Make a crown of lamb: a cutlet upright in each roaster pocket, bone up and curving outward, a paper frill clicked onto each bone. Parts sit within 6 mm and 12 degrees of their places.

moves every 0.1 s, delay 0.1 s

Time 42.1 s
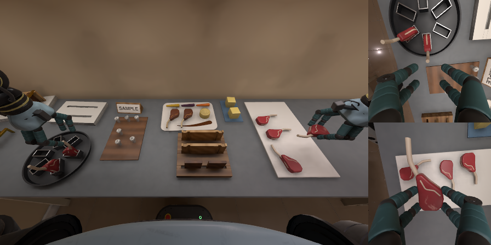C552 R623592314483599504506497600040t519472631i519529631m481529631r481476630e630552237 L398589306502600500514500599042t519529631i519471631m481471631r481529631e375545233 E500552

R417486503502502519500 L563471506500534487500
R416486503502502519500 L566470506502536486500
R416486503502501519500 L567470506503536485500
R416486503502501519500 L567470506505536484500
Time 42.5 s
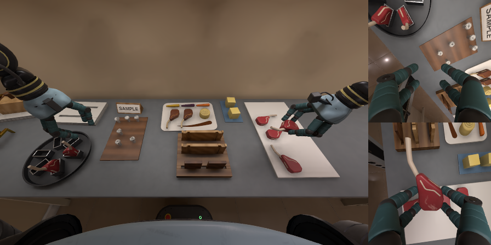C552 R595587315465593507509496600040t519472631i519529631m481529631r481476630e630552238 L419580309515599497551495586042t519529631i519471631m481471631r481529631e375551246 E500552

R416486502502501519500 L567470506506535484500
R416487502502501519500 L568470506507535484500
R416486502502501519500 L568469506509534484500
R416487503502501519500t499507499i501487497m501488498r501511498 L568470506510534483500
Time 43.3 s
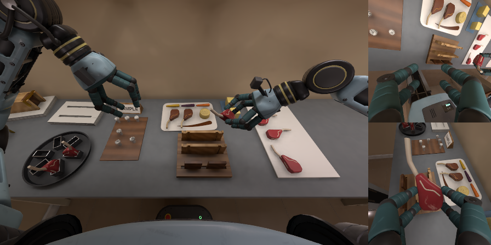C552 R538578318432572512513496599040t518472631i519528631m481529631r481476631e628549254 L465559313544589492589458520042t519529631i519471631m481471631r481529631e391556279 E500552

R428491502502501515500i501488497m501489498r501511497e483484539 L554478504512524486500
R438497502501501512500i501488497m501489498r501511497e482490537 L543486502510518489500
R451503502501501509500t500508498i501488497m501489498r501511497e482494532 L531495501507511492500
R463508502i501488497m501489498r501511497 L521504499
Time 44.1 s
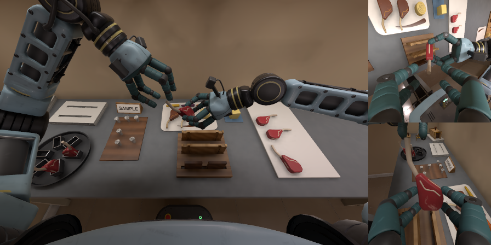C552 R507578320419558514515497599040t518472631i519528631m481529631r481476631e618543274 L487554315556582490581443486042t519529631i519471631m481471631r481529631e405557291 E500552

Ri501488497m501488497r501511497
Ri501488497m501488497r501511497 L500499499
Ri501488497m501488497r501511497 L501501499t500495500i500504500m500505500r500495500
Ri501488497m501489498r501511497 L506509499
Ri501488497m501489498r501511497 L513520498499501500500t500495500i500505500m500505500r500495500
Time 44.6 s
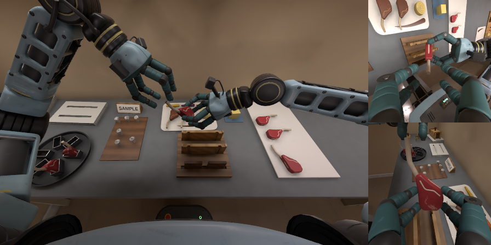C552 R507578320419557514515497599040t518472631i519528631m481529631r481476631e618543274 L487554315556582490581443486040t519528631i519472631m481472631r481528631e405558292 E500552

Ri501488497m501489498r501511497 L522533496t500495500i500504500m500505500r500495500
Ri501488497m501489498r501511497 L528542495t500495500i500504500m500505500r500495500
Ri501488497m502488498r501511497 L526539494t500495500i500504500m500505500r500495500
Ri502488497m502488497r502511496 L520530494t500495500i500504500m500505500r500495500
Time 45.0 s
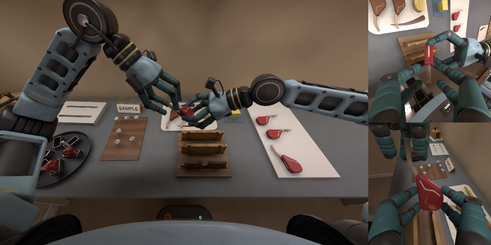C552 R507578320419557514515497599040t518472631i519528631m481529631r481476631e618543274 L493563314556582489581443486028t519521631i519477631m481479631r481522631e407562292 E500552

Ri502488497m502488497r502511496 L511516496t500495500i500504500m500505500r500495500
Ri502488497m502488497r502511497 L504507497t500495500i500504500m500505500r500495500
Ri502488497m502489497r502511497 Lt500498500i500499500m500505500r500495500
Ri502488497m502488497r502511497 Lt500501500i500499500m500505500r500495500
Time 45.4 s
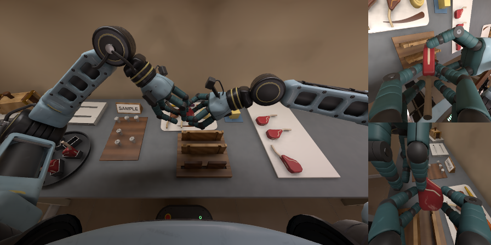C552 R507578320419557514515497599040t518472631i519528631m481529631r481476630e617543274 L498571313556582489581443486019t519516631i519480631m481484631r481516631e408566292 E500552

Ri502488497m502488497r502511497 L500500499m500505500r500495500
Ri502488497m502489497r502511497 Lm500505500r500495500
Ri502488497m502489497r502511497 Lm500505500r500495500
Ri502488497m502489498r502511497 Lm500505500r500495500
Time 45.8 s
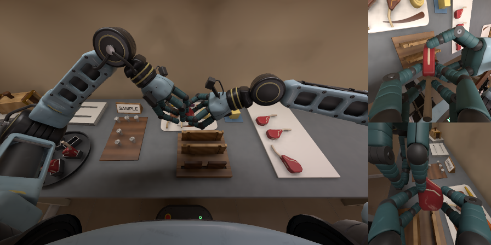C552 R507578320419557514515497599040t518472631i519528631m481529630r481476630e617543274 L499571313556582489581443486021t519517631i519479631m481490631r481510631e408566292 E500552

Ri502487497m502489498r502511497 Lm500503500r500497500
Ri502487497m502489498r502511497 Lt500495498i500507498m500505497r500494497
Ri502487497m502488498r502511498 Lt500491497i500514496m500511494r500488494
Ri502487497m502488498r502511498 Lt500488496i500517494m500515492r500485492
Ri502487497m502488498r502511497
Ri502487497m502489498r502511497
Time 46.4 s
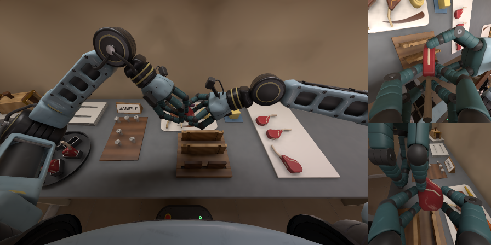C552 R507578320419557514515497599040t518472631i519528631m481529631r481476631e617543274 L499571313556582489581443486017t519514630i519482631m481495630r481506630e408566292 E500552

Ri502487497m502489498r502511497 Lt500490496
Ri502487497m502488498r502511497
Ri502487497m502488498r502511497
Ri502487497m502488498r502511497
Ri502487497m502488498r502511497
Ri502487497m502488498r502511497
Rt500505499i501490498m501491498r501508498
Rt500502500i500497500m500497500r500503500
Rt500499500i500501500m500501500r500499500
Rt500497500i500503500m500503500r500497500
Rt500495500i500504500m500505500r500495500
Rt500491500i500509500m500509500r500487500
Rt500494500i500506500m500506500
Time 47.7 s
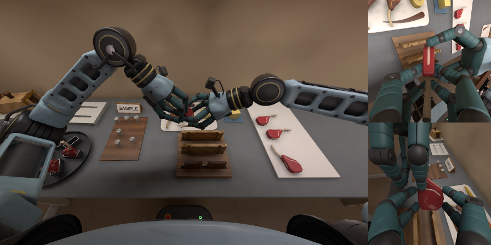C552 R507578320419557514515497599049t518467631i519532631m481534631r481472631e617543274 L499571313556582489581443486016t519514630i519482631m481495630r481506630e408566292 E500552

Rm500503500r500492500
R500499499r500497500 L498499499
R503497498 L492498500
R507494498 L482496501
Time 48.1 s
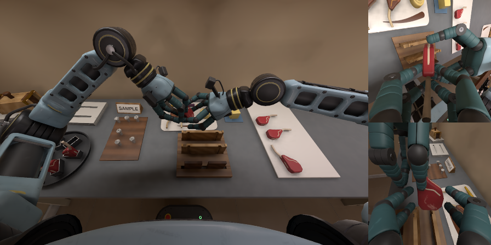C552 R507578320419557514515497599059t518462631i519537631m481538631r481462631e617543274 L498571313556582489581443486016t519514630i519482631m481495630r481506630e408566292 E500552

R516491497500499499500 L465494501501501500500
R524490498500499497500 L450493499501502501500
R530493502500499495500 L436496493502503503500
R535498507500499492500 L428500487502504504500
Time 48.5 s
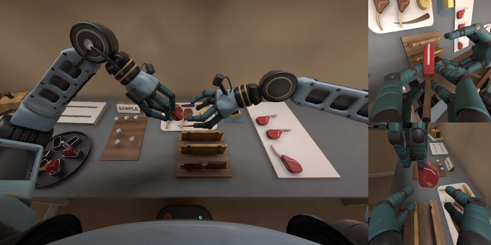C552 R513575320420558514515497599059t518462631i519537631m481538631r481462631e620544270 L486570314556582489581443485016t519514630i519482631m481495630r481506630e402566288 E500552

R541505513500498488500 L422504483502505505500e452490448
R547509516500498485500 L419505481502505505500e455487442
R551511519500498484500 L417506480503506506500e459482436
R554512519500498483500 L417506480503506506500e464477430
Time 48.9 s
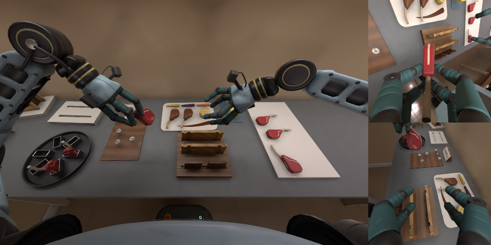C552 R527577324428568512512495599059t518462631i519537631m481538631r481462631e623544266 L461571309552585489582447479016t519514630i519482631m481495630r481506630e386563272 E500552

R555512520499497482500 L417506480503506506500
R556513520499497482500 L417505480502506506500
R556513520499497482500 L417505479502506506500
R556513521499497482500e497495505 L416505479502506506500
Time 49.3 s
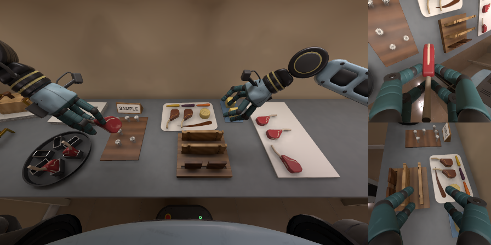C552 R545582331442581510508493599059t518462631i519537631m481538631r481462631e623544265 L433573303546588489584453472016t519514630i519482631m481495630r481506630e376553247 E500552

R555513520499497482500e495492508 L416505479503506506500
R555513521499497482500 L416505479503506506500
R555513520499497481500 L416505480502506507500
R556513521499497481500 L417505480502506507500
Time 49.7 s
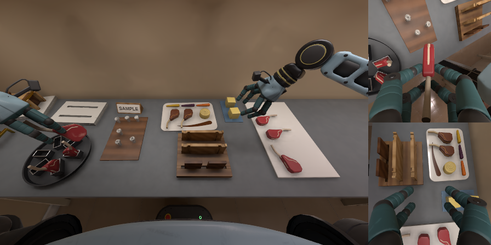C552 R564586339458591507503493600059t518462631i519537631m481538631r481462631e622543266 L405575296540591489584459465016t519514630i519482631m481495630r481506630e376539228 E500552

R556513520498496482500 L417505480502506507500
R556513520498496482500 L417506479502506506500
R555513520498496482500 L417506479502506506500e501495500
R554514520498497482500 L420508480501506506500e501493506
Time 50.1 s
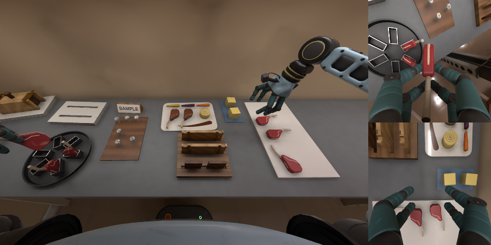C552 R583591345476597503497496600059t518462631i519537631m481538631r481462631e620542270 L377577289534593489584465458016t519514630i519482631m481495630r481506630e378535222 E500552

R550516518498497483500 L431514483501505506500e501492509
R545520516498497485500 L446522486501504505500
R535527512499498488500 L466535490
R526533509500498491500e494505509 L482546494
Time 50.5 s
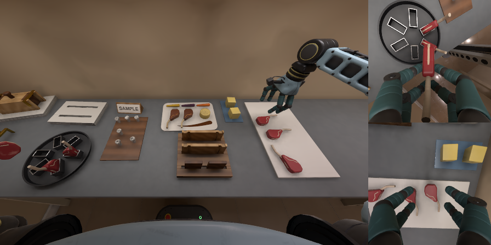C552 R599596352494600500493499600059t518462631i519537631m481538631r481462631e617542275 L355582284529595489583469453016t519514630i519482631m481495630r481506630e378533224 E500552

R515538504 L493552497500501502500t500492497i500516494
R508537502 L498549498
R503530500500500499500 L500539498
R501520499 L501526498
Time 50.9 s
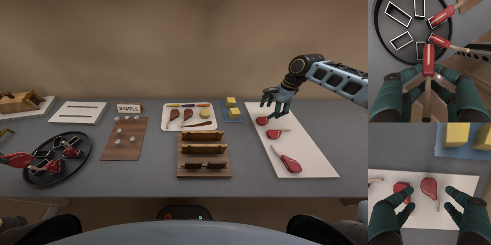C552 R604609354500600500491500600059t518462631i519537631m481538631r481462631e616545278 L352599283528595489583470453016t519514630i519482630m481495630r481506630e378536225 E500552

R501510499 L501514499
hold
R501501499
hold
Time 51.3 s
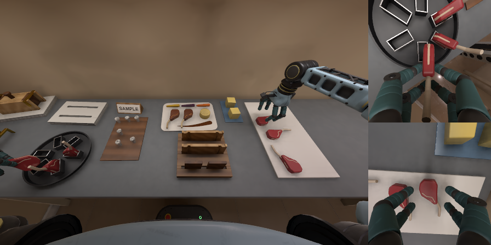C552 R605613354500600500491500600059t518462631i519537631m481538631r481462631e615547278 L352605283527596489583471452016t519514630i519482630m481495630r481506630e377537226 E500552

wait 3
R501500498 L501498499
R502500498 L502498499
hold
R501500499
hold
hold
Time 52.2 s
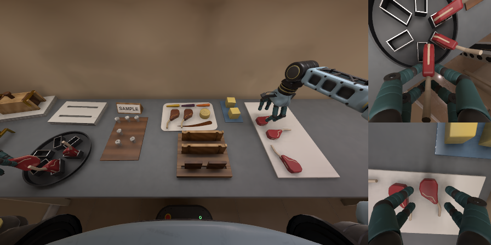C552 R605613354500600500491500600059t518462631i519537631m481538631r481462631e615547278 L352604283527596489583471453016t519514630i519482630m481495630r481506630e377537226 E500552

R500503499500501500500 L500505499
R501506499500503500500 L500510499
R501511498500504500500 L498512500
R500513498500505500500 L497511501
R500515498 L496509502
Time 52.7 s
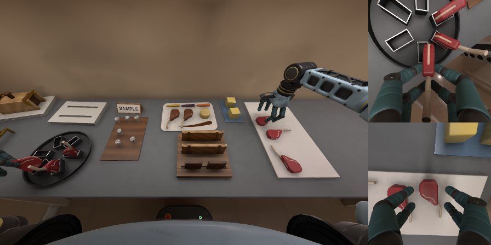C552 R605615354500600500494500600059t518462631i519537631m481538631r481462631e615547279 L352607283527596489583471453016t519514630i519482630m481495630r481506630e377537227 E500552

R500514499 L496508502
R501515499 L495506502
R501515499 L495504502
R501515499 L496502501
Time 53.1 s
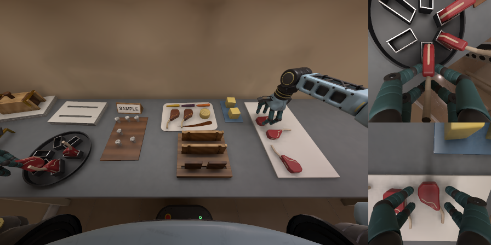C552 R605620353500600500497500600059t518462631i519537631m481538631r481462631e615549279 L350610284527596489583471453016t519514630i519482630m481495630r481506630e376539228 E500552

R501513499 L498502501
R501510499 L500501500501499502500
R500507499501500500500 L501502499502499504500
R500503499 L504503496505500509500
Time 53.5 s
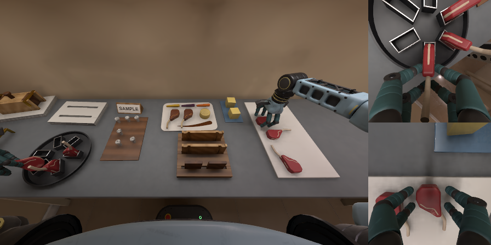C552 R605625353500600499497501600059t518462631i519537631m481538631r481462631e614551280 L349611285527596489583471453016t519514630i519482630m481495630r481506630e376541230 E500552

L507505495508500513500
L510506493509500515500
L511508493509500514500
L510509493508500512500
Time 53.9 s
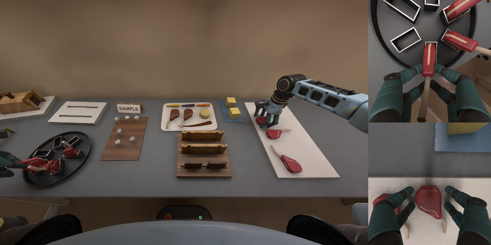C552 R604625353500600500497500600059t518462631i519537631m481538631r481462631e614551280 L350613284515599495586485451016t519514630i519482630m481495630r481506630e378534223 E500552

L508509495506500509500
L505506497504500506500
L503503498
hold
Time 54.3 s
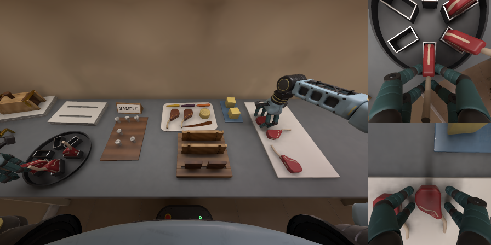C552 R605625354500600500497500600059t518462631i519537631m481538631r481462631e614551280 L353616283502600503587499451016t519514630i519482630m481495630r481506630e381529218 E500552

hold
L500501499
hold
Rt500505500i500495500m500495500r500505500 Lt500496499i500508498m500507497r500493497
Lt500499500i500499500m500501500r500501500
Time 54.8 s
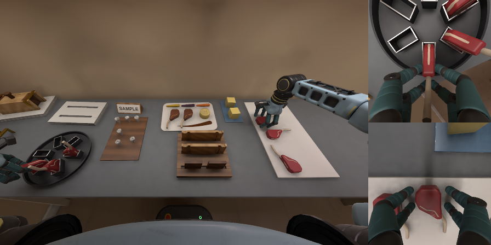C552 R604626354500600500497500600059t518462631i519537631m481538631r481462631e614551280 L353616283501600504587501451016t519514630i519482630m481495630r481506630e381529218 E500552

Rt500505500i500495500m500495500r500505500 Lt500502500i500498500m500498500r500502500
Rt500505500i500495500m500495500r500505500 Lt500504500i500496500m500496500r500504500
Rt500505500i500495500m500495500r500505500 Lt500511500i500490500m500484500r500515500
Rt500505500i500495500m500495500r500505500 Lt500516500i500485500m500480500r500520500
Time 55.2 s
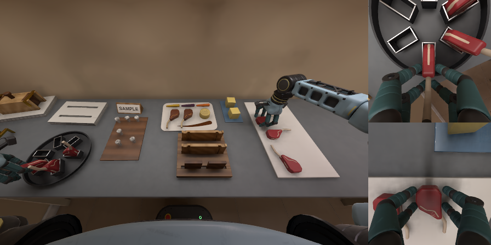C552 R604625354500600500497500600046t518469631i519531631m481532631r481468631e614551280 L353617283502600504587500451023t519518630i519479631m481491630r481509631e381529218 E500552

Rt500499500i500495500m500500499r500505500 Lt500509500i500491500m500483500
Ri500495500r500506500 Li500499500m500490500r500510500
Rt500501500i500499500m500498500r500502500
Rt500506499i500494498m500492499r500507498
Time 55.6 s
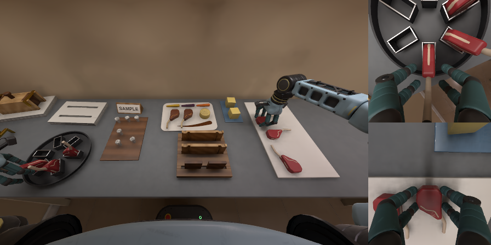C552 R604625353500600500497500600042t518469631i519528631m481533631r481472632e614551280 L353617283502600503587500451044t519529631i519469631m481473631r481527631e381529218 E500552

Rt500509498i500489497m500486498r500512497
Rt500510498i500486496m500485497r500515496 Lm500499500
Rt500508498m500485497
R501498499 L501498499
R501494499 L500494499
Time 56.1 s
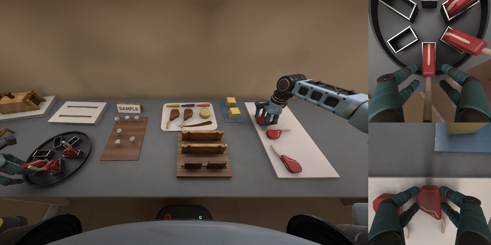C552 R605625353500600500497500600037t519472630i519526631m481530631r481473631e614551280 L353617283502600503587500451042t519529631i519471631m481472631r481528631e381529218 E500552

R501488499t500507499i500488497 L500486499
R500474499e501488497 L500471499
R500456499e501482498 L501452499
R496441497500496501500 L503443499
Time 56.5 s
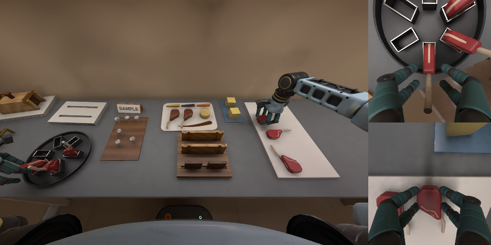C552 R605622353500600500497500600037t519473630i519526630m481530631r481473631e615550279 L353613283502600503587500451042t519529631i519471631m481471631r481528631e382528217 E500552

R490433494500490503500 L506445500500499499500
R479438490502479506500 L517457503499499497500
R466450486504467510500 L533468507499498495500
R455464482506457513500 L552475512498496493500
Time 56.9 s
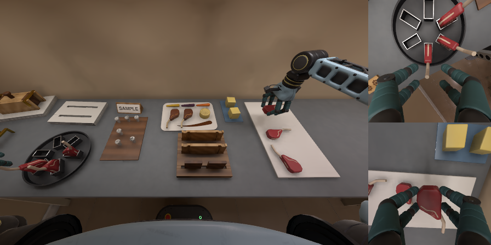C552 R602601352497600501487499599037t519473631i519526630m481530631r481473631e616543276 L355595283502600503587500451042t519529631i519471631m481471631r481528631e385524213 E500552

R449476480509451514500e509499486 L568476516497495491500
R446482478511448515500e509500485 L578474518497494489500
R445486477514448515500 L584473519497494488500
R444486477517448515500 L584473519497494488500
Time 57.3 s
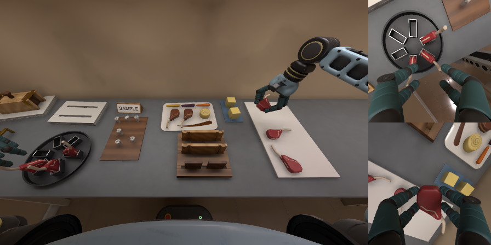C552 R585591346481598505441485579037t519473631i519526630m481530631r481473631e620542271 L375586288510599501589491456042t519529631i519471631m481471631r481528631e386521214 E500552

R443486477520449514500 L585473519496494488500
R443486477522449514500 L584473519496494488500
R443486477524450513500 L585473519496494488500
R443487477527451513500 L584473520496494488500e488511544
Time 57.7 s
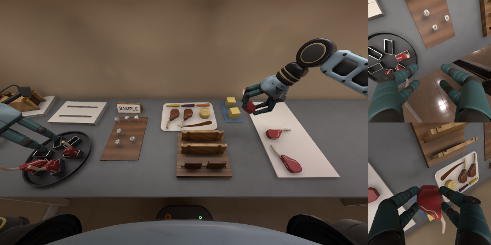C552 R566587339462592508412462528037t519473631i519526630m481530631r481473631e622544267 L403577295522597498590479463042t519529631i519471631m481471631r481529631e383522220 E500552

R444486478529453513500 L584472520496494488500e496499547
R444486477532454513500 L584472519496494487500e509479545
R444486477534456512500 L585472519496494487500
R444486477537458512500e500503500 L586473519495494487500
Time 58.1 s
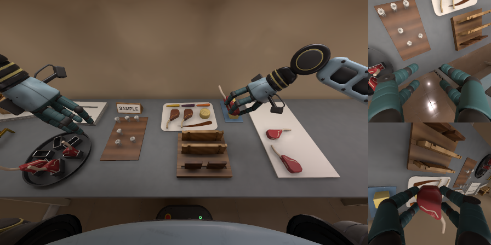C552 R547582332445583510420451465037t519473631i519526630m481530631r481473631e623546265 L431568302533594495589467470042t519529631i519471631m481471631r481529631e382521235 E500552

R444487477538459511500 L586473520495494487500
R445487477539462511500 L586473520495494487500
R446487478539465510500 L584473520495494487500e535477544
R450491481535471509500 L577477518496494488500e527491544
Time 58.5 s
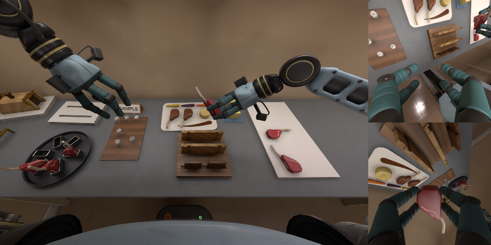C552 R528578325430570513455470416037t519473631i519526630m481530631r481473631e623547266 L459559309545589492586454478042t519529631i519471631m481471631r481529631e393507249 E500552

R455497486529478507500 L564482514496495490500e519502541
R462504492519486505500 L547491509498497492500e511509534
R470508497510493503500 L531502504499498495500e504512525
R479509499504497502500 L519507501e499511517
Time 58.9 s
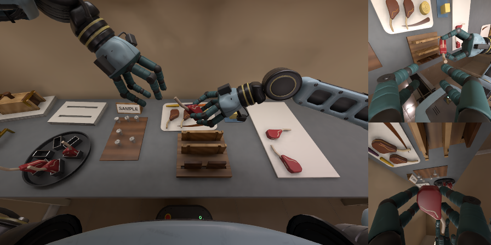C552 R512576320421559514482500402037t519473631i519526630m481530631r481473631e620549271 L482552315554584490582445485042t519529631i519471631m481471631r481529631e401505263 E500552

R488506500 L509506499500499498500
hold
hold
hold
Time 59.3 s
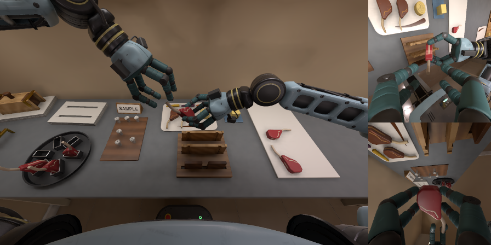C552 R507579320419557514485503401037t519473631i519526630m481530631r481473631e618550274 L487554315556582490581443486042t519529631i519471631m481471631r481529631e402507267 E500552

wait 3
L499500499
R499499498 L499501499
hold
L499500499
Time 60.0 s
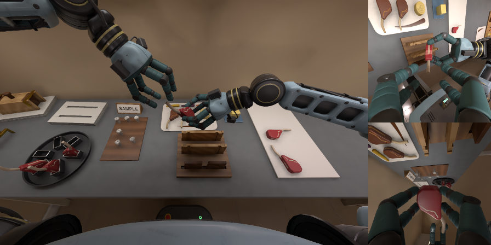C552 R507579320419557514485503401037t519473631i519526630m481530631r481473631e618550274 L487554315556582490581443486042t519529631i519471631m481471631r481529631e401508267 E500552

hold
hold
L506509498t500496500i500505500m500504500r500495500
L512520496499500500500
L522535495t500496500i500505500m500504500r500495500e508509519
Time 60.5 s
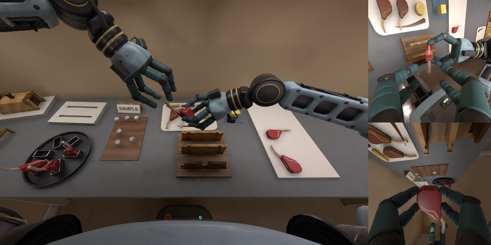C552 R507579320419557514485503401037t519473631i519526630m481530631r481473631e618550275 L487555315556582490581443486040t519528631i519472631m481472631r481528631e401508267 E500552

L527542494t500496500i500505500m500504500r500495500e508515525
L526539494t500496500i500505500m500504500r500495500e507517526
L520529494t500496500i500504500m500504500r500495500
L511516496500500499500t500496500i500504500m500504500r500495500
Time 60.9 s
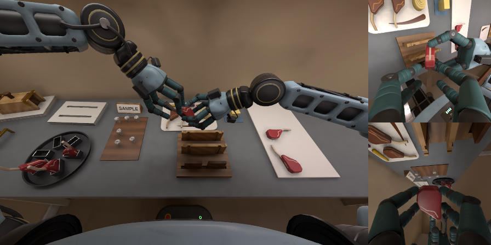C552 R507578320419557514485503401037t519473631i519526630m481530631r481473631e618550275 L495567314556582489581443486028t519523631i519478631m481477631r481521631e404511274 E500552

Lt500496500i500504500m500504500r500495500
L501501498t500496500i500504500m500504500r500495500
Lt500496500i500504500m500504500r500495500
Lt500502500i500499500m500504500r500495500
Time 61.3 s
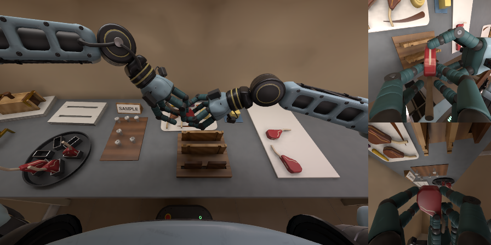C552 R507579320419557514485503401037t519473631i519526630m481530631r481473631e618550275 L498572313556582489581443486020t519518631i519482631m481482631r481516631e405513276 E500552

Lt500502500m500504500r500495500
Lm500504500r500495500
Lm500504500r500495500
Lm500504500r500495500
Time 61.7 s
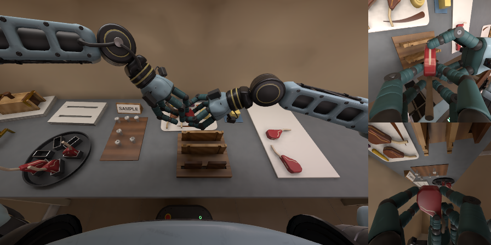C552 R507579320419557514485503401037t519473631i519526630m481530631r481473631e618550274 L498572313556582489581442487022t519520631i519481631m481486631r481510631e405513276 E500552

Ri500489498m500485496r500513497 Lm500504500r500495500
Lm500504500r500497500
Lm500504500
Lm500504500
Lm500505500
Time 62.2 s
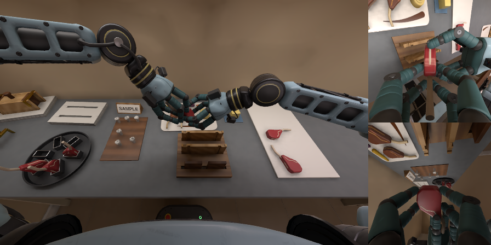C552 R507579320419557514485503401037t519472631i519526631m481529631r481473631e618550275 L498572313556582489581442486022t519520631i519481631m481491631r481505631e405513276 E500552

Lt500498499i500504499m500504498r500495498
Lt500493498i500511497m500509495r500489495
Lt500496500i500505500m500503499r500498499
Lt500499500i500502499m500504498r500496498
Lt500496499i500508497m500510496r500490495
Lt500492497i500515494m500516493r500484492
Lt500491497i500516494m500517492r500483491
Rt500506499i500492499m500489498r500510498 Lt500491497m500517492r500483491
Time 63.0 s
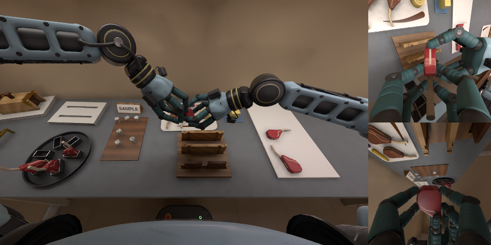C552 R507579320419557514485503401037t519472631i519526631m481529631r481473631e618550275 L498572313556582489581442487017t519517630i519484631m481494631r481504631e405513276 E500552

Rt500502499i500497499m500496499r500503499
Rt500499500i500501500m500501500r500499500
Rt500497500i500503500m500503500r500497500
Rt500495500i500505500m500505500r500495500
Rt500491500i500512500m500509500r500490500
Ri500510500m500507500r500492500
Rt500496500i500506500m500503500
